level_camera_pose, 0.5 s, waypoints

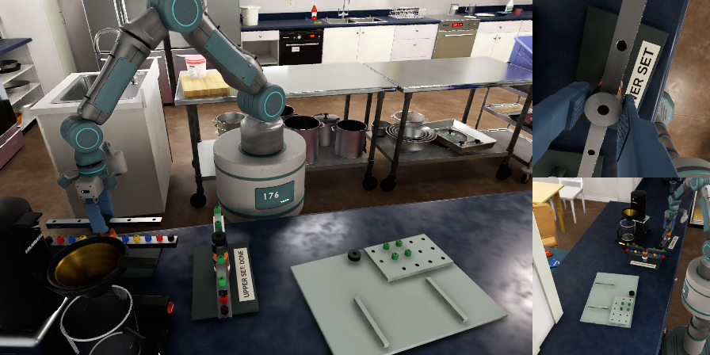R -437 586 766, 0 100 0, -2 0 100, 39. Base. Camera 720, -1 52 86, 100 1 0
R391646441500600500498500600039 B500500500

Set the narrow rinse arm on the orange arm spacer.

R391651441500600500498500600029
